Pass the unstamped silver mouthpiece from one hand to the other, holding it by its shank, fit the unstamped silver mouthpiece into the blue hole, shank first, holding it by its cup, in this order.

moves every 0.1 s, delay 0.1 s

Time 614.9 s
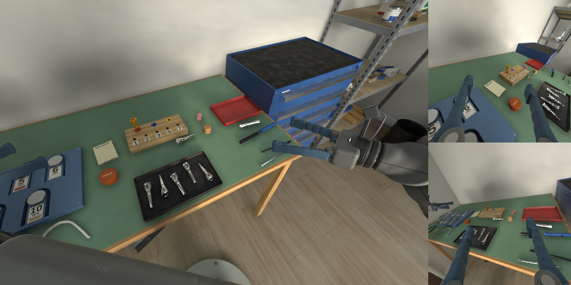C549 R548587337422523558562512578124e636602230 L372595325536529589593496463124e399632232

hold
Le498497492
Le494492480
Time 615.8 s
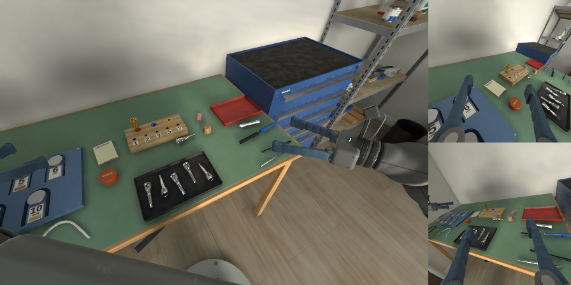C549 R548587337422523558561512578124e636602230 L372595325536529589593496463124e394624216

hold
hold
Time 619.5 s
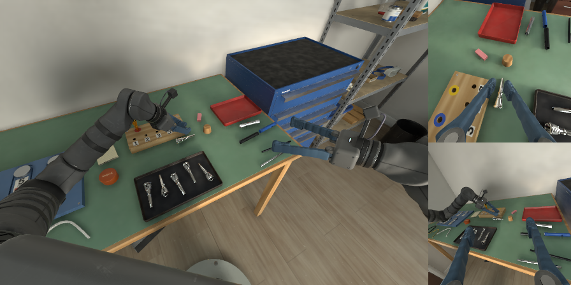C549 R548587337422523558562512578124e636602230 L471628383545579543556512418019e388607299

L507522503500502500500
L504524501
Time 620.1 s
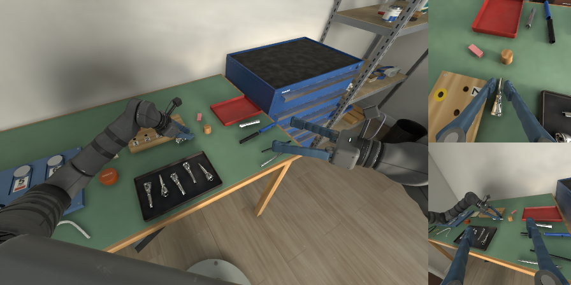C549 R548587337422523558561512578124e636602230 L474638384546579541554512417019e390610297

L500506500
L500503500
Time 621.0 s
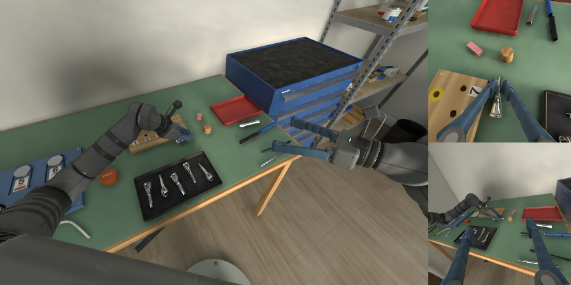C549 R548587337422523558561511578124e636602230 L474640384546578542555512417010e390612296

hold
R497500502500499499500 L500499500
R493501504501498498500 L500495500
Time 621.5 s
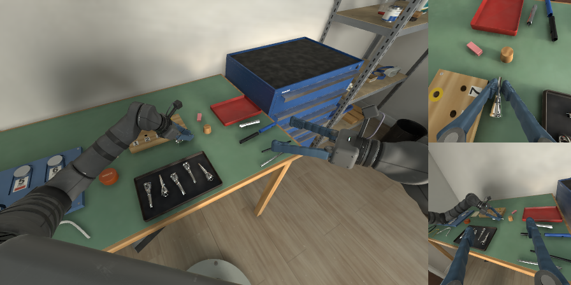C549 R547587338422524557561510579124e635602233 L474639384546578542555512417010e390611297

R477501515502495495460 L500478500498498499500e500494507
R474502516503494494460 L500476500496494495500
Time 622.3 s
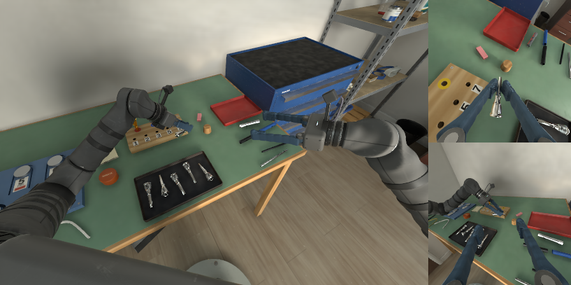C549 R531589348418531548550499587069e628604256 L474625384552576539574483435010e392610299

R474502517503493494500 L506477496479477481500
R474502517503493494500 L507479495479477481500
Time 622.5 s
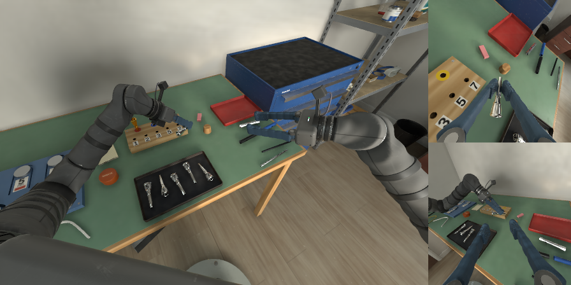C549 R527589350417532545547496588046e626603262 L475621383555574538579468448010e393611300

R473502516503493494500 L508483494478477481500e511508501
R473502516503494494500 L507487494477478481500e507505500
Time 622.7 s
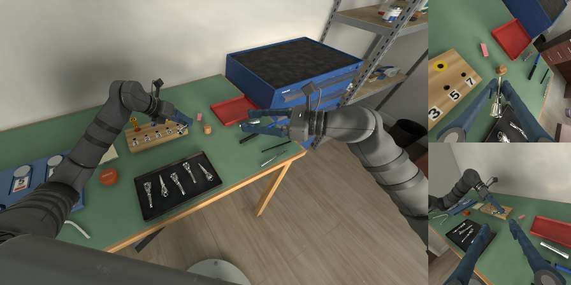C549 R523589353416534543544494590046e624603265 L475618383557573537581457459010e394611300

R473502516503494494500 L506491495477478482500e507506499
R474502517504494495500 L503494497476479482500
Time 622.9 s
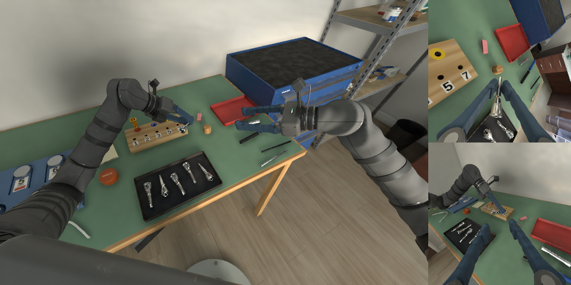C549 R518590356416537540539490592046e620601272 L477616381561571534579442480010e396613300

R474502517504493495500 L503497498475479483500
R474502517504493495500 L502498499474479483500
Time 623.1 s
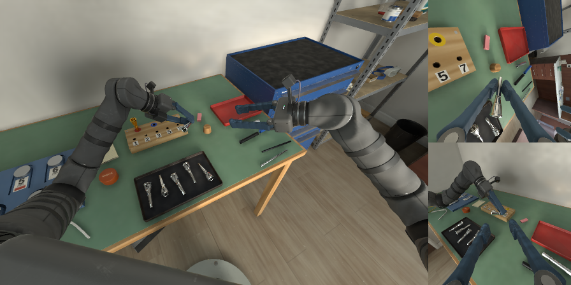C549 R515590358416538538537488592046e619600275 L477615381564570533575435493010e397614300

R473502517503493495500 L501499499474480484500
R474502517503493495500 L500499499474480485500
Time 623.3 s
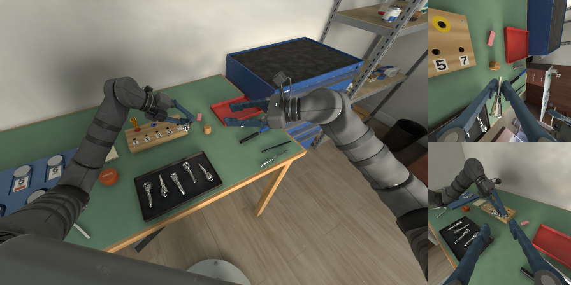C549 R510590361415540535531485594046e614598282 L478614381567568530567427516010e401616300

R474502516504493495500 L500500499473480485500
R474502516504493495500 L501500499472481486500e508504501
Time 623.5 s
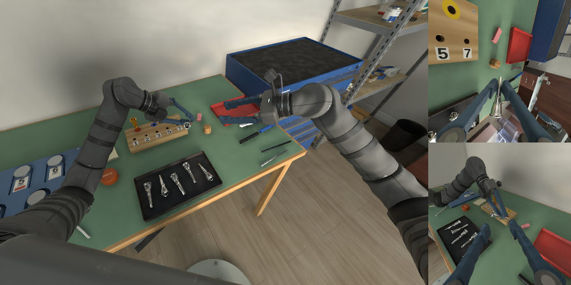C549 R505591364415542532527482595046e610597286 L478614380570566528558425533010e403618299

R473503515504493495500 L501500500471481486500e508503502
R473504515504493495500 L501499500471482487500
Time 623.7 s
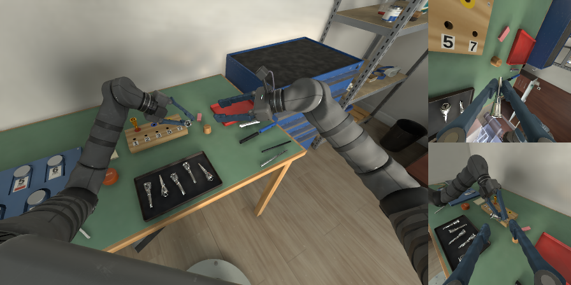C549 R501591367415543529523480595046e607595290 L478615380572565525547428551010e404618300

R473505514504493495500 L501499500471482487500
R473506514504493495500 L501499499471482488500
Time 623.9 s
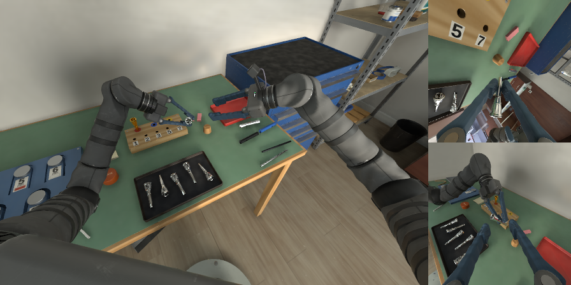C549 R497592369415545527518477596046e603593294 L478614380575563522536434566010e406619300

R473508512504494495500 L501499499471483489500
R475510510504494496500 L500499499472484490500
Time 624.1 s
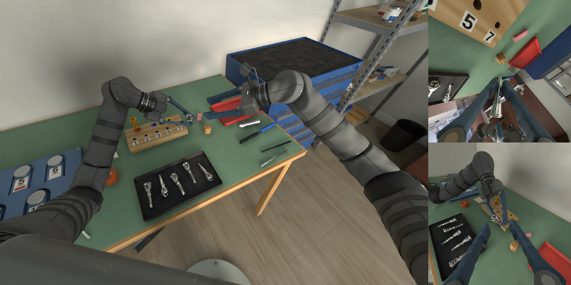C549 R493593371415547524513475596046e599591298 L478614380577561519525444579010e408620300

R479510507503495496500 L500499499475487491500
R483509505502496497500 L500499499480490493500
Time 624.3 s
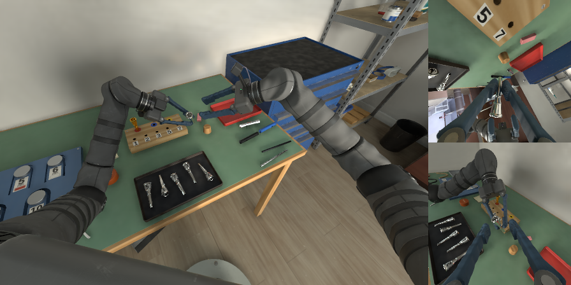C549 R489594373415548522510472596046e595590300 L478614380578560517514456589010e410620301

R488506503502497498500 L501500499486493495500e502499502
R492505501 L500500500491496497500e497498501
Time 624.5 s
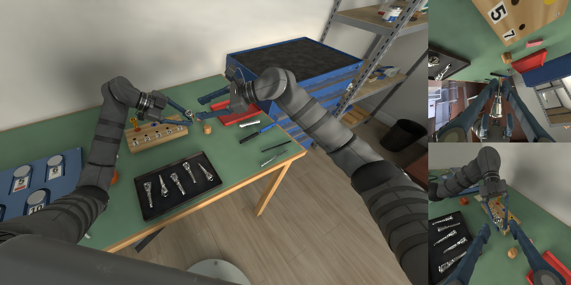C549 R486596374416549521507471596046e593590301 L478614380580558514508466594010e410620301

R496502501 Le495497500
L500500500498499499500
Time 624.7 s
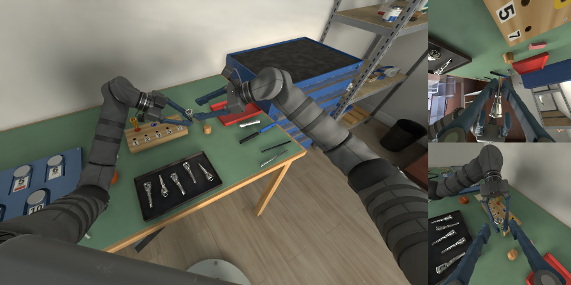C549 R485596374416550520506470595046e593590301 L478614380581558513505470595010e410620301

hold
L500499500
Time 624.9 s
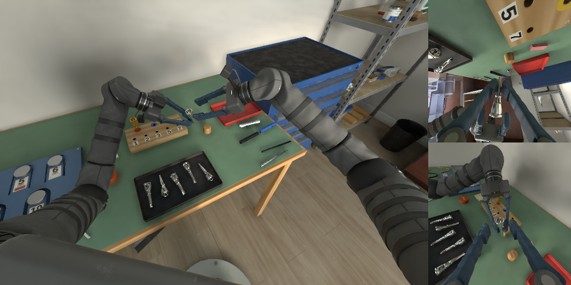C549 R484597374416550520506470595046e592590301 L478614380581558513505471596010e409620301

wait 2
L500500500
R499501500
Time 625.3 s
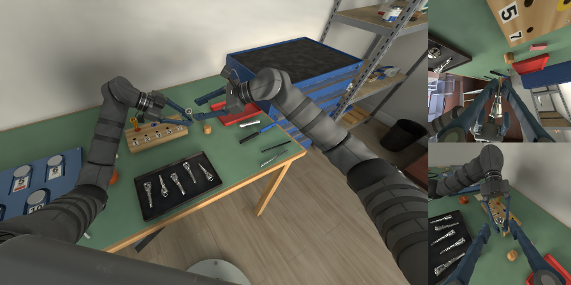C549 R484597374416550521506470595046e592590301 L478614380581557513505471596010e409620301

R494504501500499501500
R488507503500499503500
R481511505500498504500
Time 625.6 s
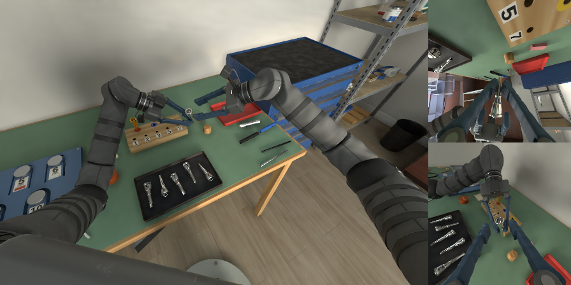C549 R484597374415549520505470595046e591591302 L478614380581557513505471596010e409620301

R478513506500498505500
R479512505500499505500
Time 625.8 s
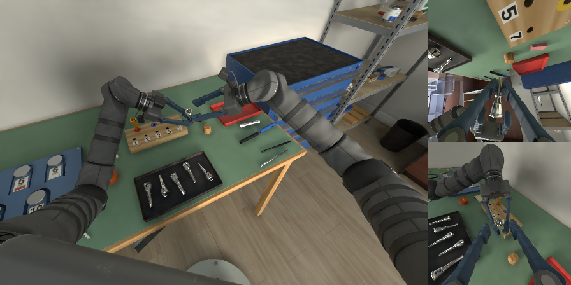C549 R480599375414547519505470595046e588592302 L478614380581557513505471596010e409620301

R484509504500499504500
R491505502
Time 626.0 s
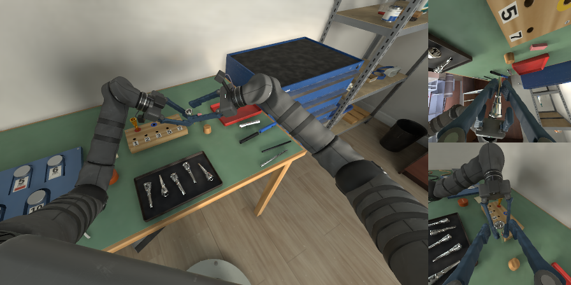C549 R477601376412545518505471595046e585594302 L478614380581557513505471596010e409620301

R495503501
hold
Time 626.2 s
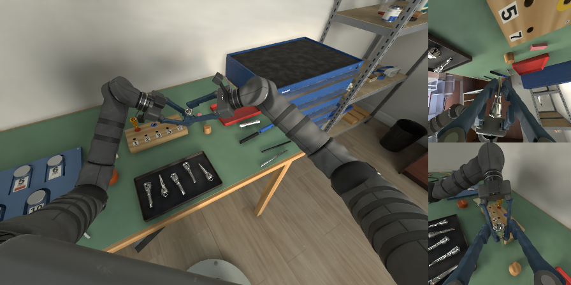C549 R476602376412544518505471595046e585594302 L478614380581557513505471596010e409620301

R500501500500500500460
R500500500500500500460
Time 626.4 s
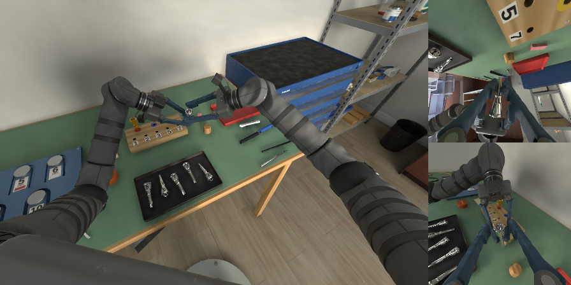C549 R475602376412543518505471595046e584594302 L478614380581557513505471596010e409620301

R500500500500500500460
hold
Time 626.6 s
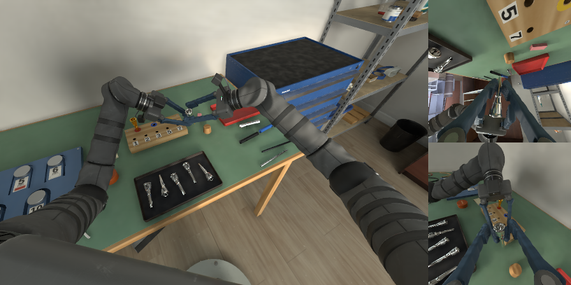C549 R475602376412543518505471595045e584594302 L478614380581557513505471596010e409620301

R500500500500500500460
R500500500500500500475
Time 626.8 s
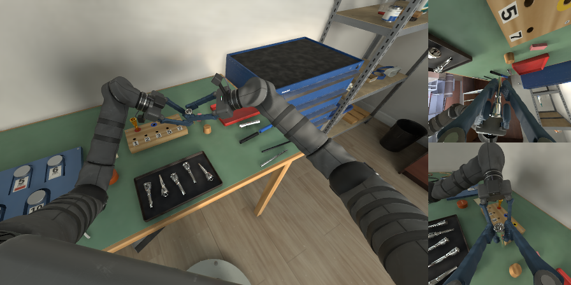C549 R475602376412543518505471595023e584594302 L478614380581557513505471596010e409620301

hold
hold
L500500500500500500522
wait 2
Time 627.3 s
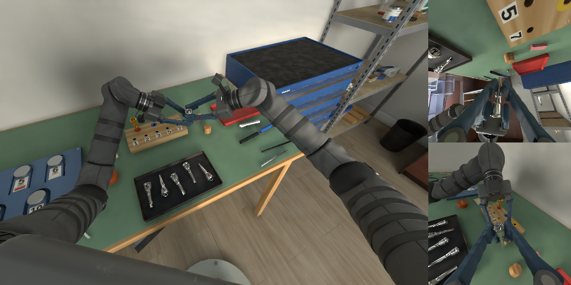C549 R475602376412543518505471595023e584594302 L478614380581557513505471596010e409620301

hold
hold
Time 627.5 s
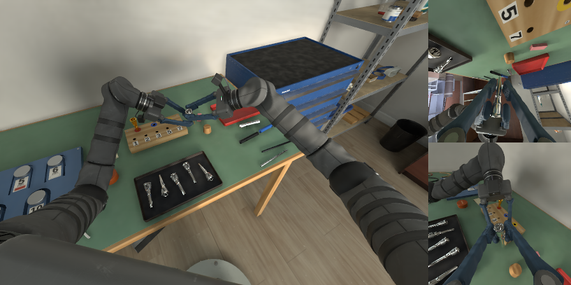C549 R475602376412543518505471595023e584594302 L478614380581557513505471596032e409620301

hold
L493499499500499500500
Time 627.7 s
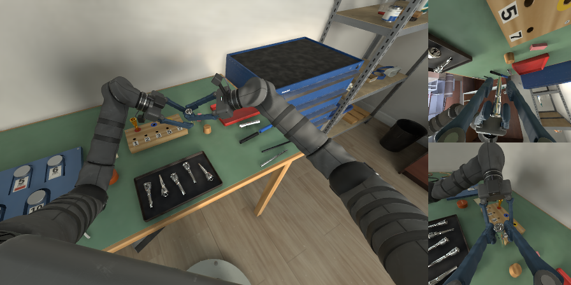C549 R475602376412543518505471595023e584594302 L478614380581557513505471596032e409620301

L482498499500498500500
L466494494500496501500
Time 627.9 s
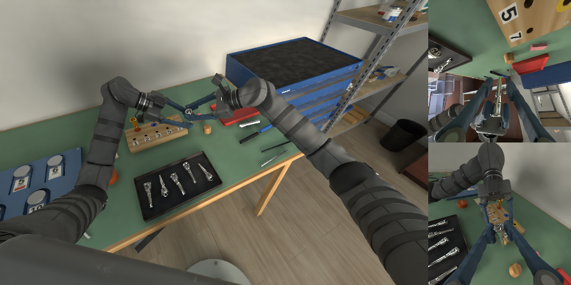C549 R475602376412543518505471595023e584594302 L477614380581557514504471596032e409620301

L453488486500495501500
R495500502500502500500e494504499 L444482477500494501500
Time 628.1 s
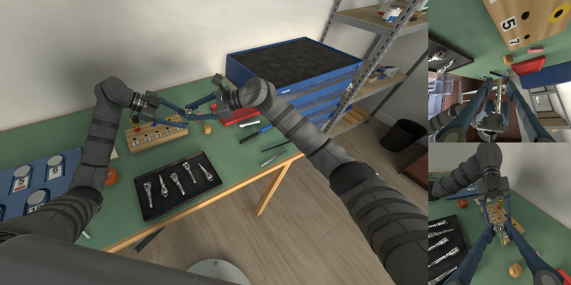C549 R475602376412543518505471595023e584594302 L470613378580558516501471596032e404619298

R486500507498506501500 L442477471500493500500
R472501513496510501500 L442474467499493500500e464496469
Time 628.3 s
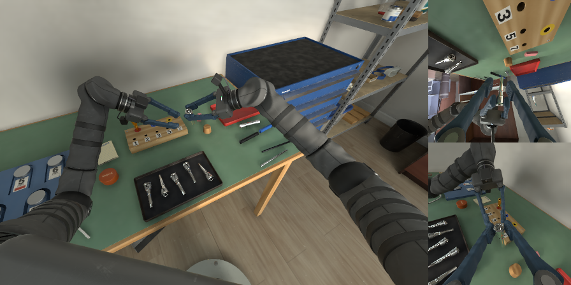C549 R474602377412543519507471596023e583595302 L460609374579558520498471596032e397619293

R459502519493515502500 L442473466499493500500e466494469
R450503523492518503500 L444473466499494500500e468492470
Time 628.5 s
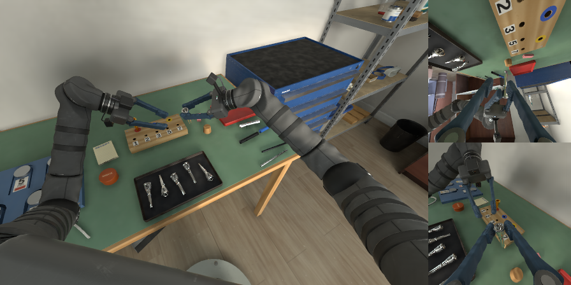C549 R468602380413543524513475596023e578596303 L451605369578558523493471596032e392618288

R445503525492520503500 L447474468500494500500e470492471
R444502526492521504500 L455478472500494500500e475493474
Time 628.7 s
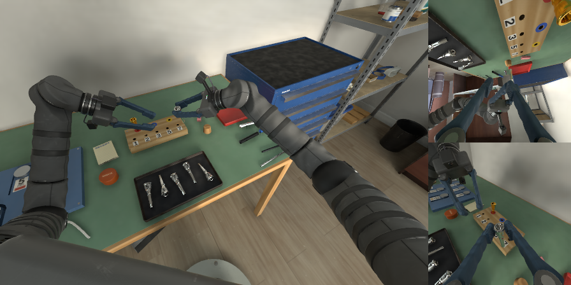C549 R460603384415543530524480595023e570596305 L442601364577558526490471595032e387617283

R443502526492522504500 L464482478500494500500e482495479
R443503526492522505500 L474487484499494500500
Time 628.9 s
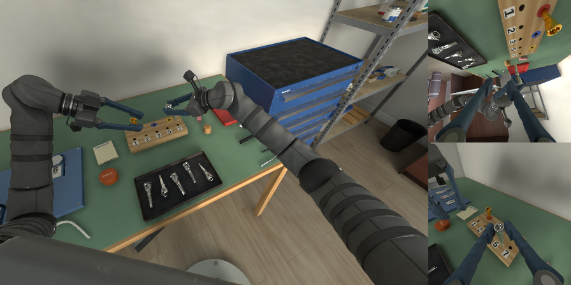C549 R453603387417543536532484593023e566596305 L437598361577558528487471595032e385617281

R443504526492522505500e440487502 L483492490499493500500
R448509524493521505500e446482502 L490496495499493500500
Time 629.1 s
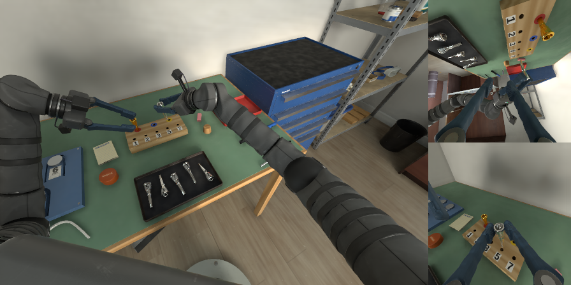C549 R442604392422543545546491588023e551594306 L432596358575558531483471594032e382616277

R456515520494519505500e454481501 L496498498500493500500
R468520515495516504500e465488499 L498499500500493500500
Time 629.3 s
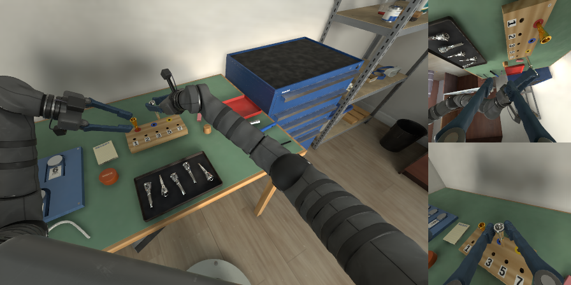C549 R434606396426543552555495583023e543591306 L431595357574558534479472594032e383617276

R482520509496513504500e478496497 L500500501500494500500
R492518505e489500497 L500500501500495500500
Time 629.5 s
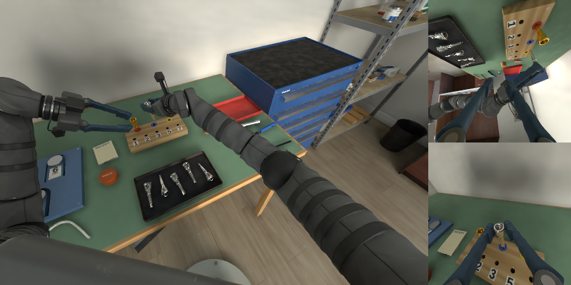C549 R430610398429543556561499579023e539589306 L431595357573558537476472593032e383618276

R497516502e497501498 L500500501500496500500
R499512501 L500500500500497500500
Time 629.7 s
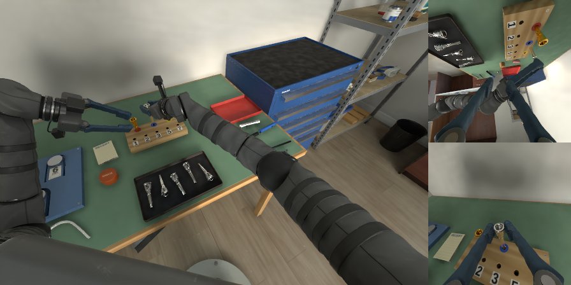C549 R430612398430542558564500577023e538590306 L431595358572558539473472592032e384619275

R500508500500501500500e502498502
Re503497502
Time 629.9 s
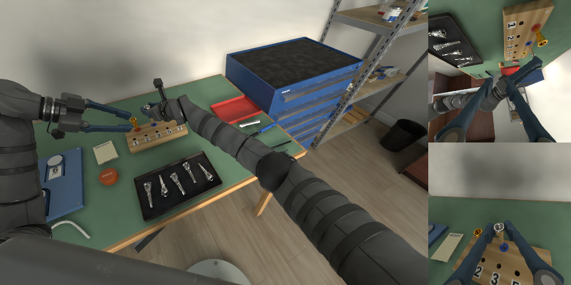C549 R429614398431542558564500577023e538590306 L431595358571558539472472592032e384619275

R501502500
hold
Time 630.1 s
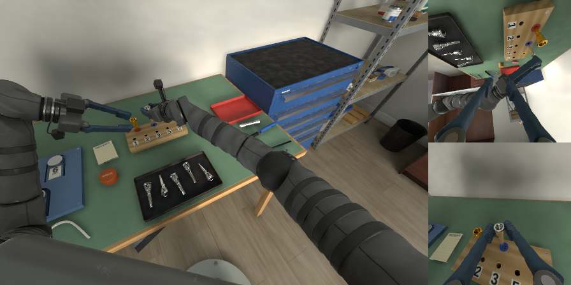C549 R429614398431542559565500576023e538589306 L431595358571558540472472592032e384619275

hold
hold
R500500500
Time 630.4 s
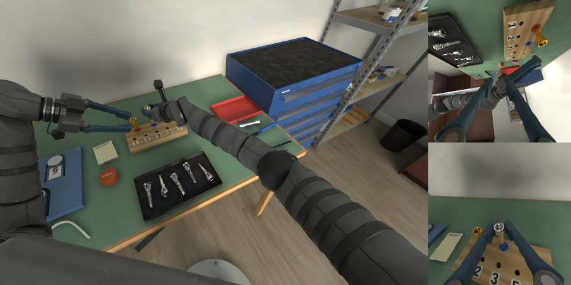C549 R430615398431542559565500576023e538589306 L431595358571558540472472592032e384619275

R500502500502500501500
R500503499503500501500
R501504499504500501500
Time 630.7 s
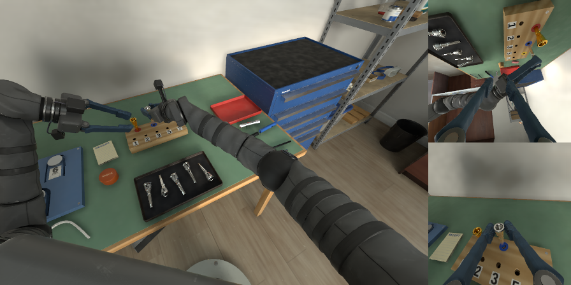C549 R429615398431542559565500576023e538589306 L431595358571558540472472592032e384619275

R501503499503500501500
R500503500
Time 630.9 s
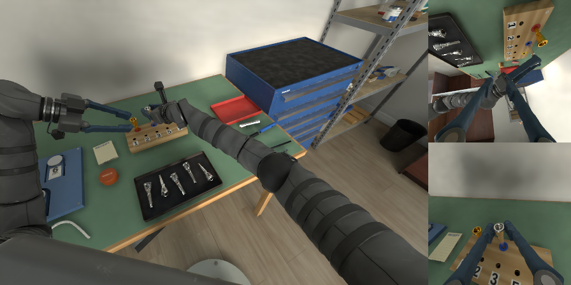C549 R430616398431540560565498576023e539591305 L431595358571558540472472592032e384619275

R500503500
R500505500
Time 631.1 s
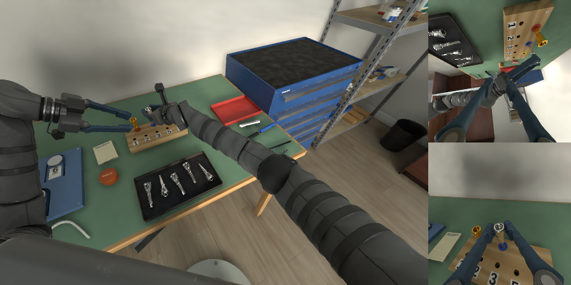C549 R430616398430539560565498576023e539592305 L431595358571558540472472592032e384619275

R500506499
R500507499
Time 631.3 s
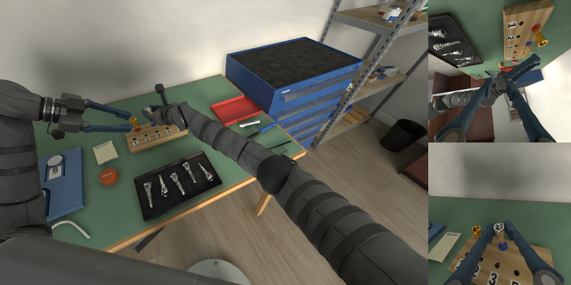C549 R430617398430539560565498576023e539592305 L431595358571558540472472592032e384619275

R500507500
R500508500
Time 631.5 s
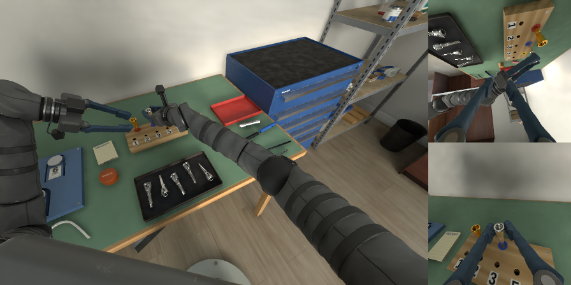C549 R430618398430539560565498576023e539592304 L431595358571558540472472592032e384619275

R500508500
R500508500
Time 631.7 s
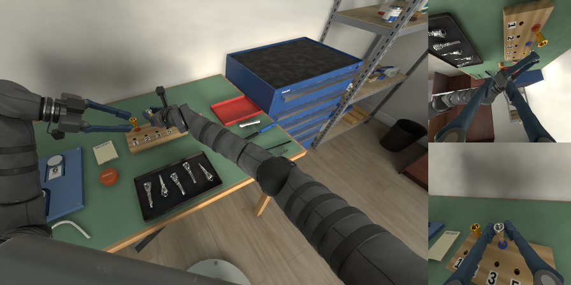C549 R430619398430539560565498576023e538593304 L431595358571558540472472592032e384619275

R500507500
R500507500
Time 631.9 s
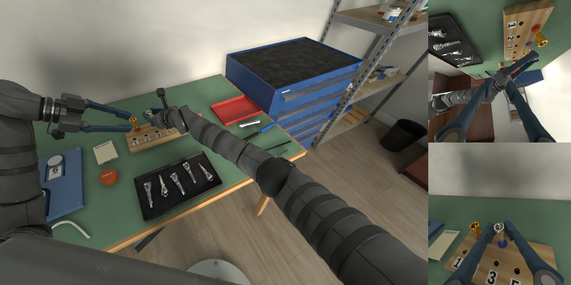C549 R430620398430539560565498576023e538594304 L431595358571558540472472592032e384619275

R500507500
R500507500
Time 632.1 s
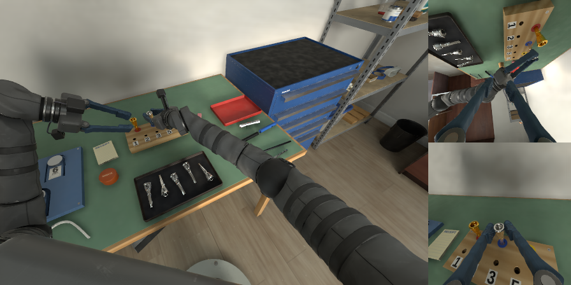C549 R430621398430539560565498576023e538594304 L431595358571558540472472592032e384619275

R500507500
R500506500
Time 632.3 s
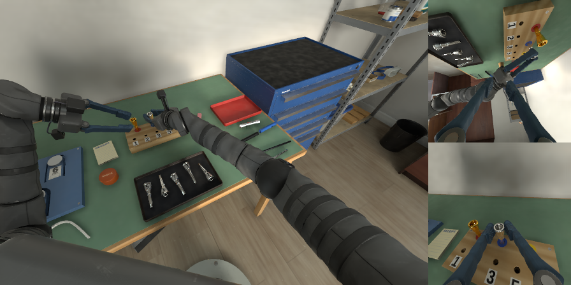C549 R430623398430539560565498576023e538594303 L431595358571558540472472592032e384619275

R500507500
R500500500500500500500
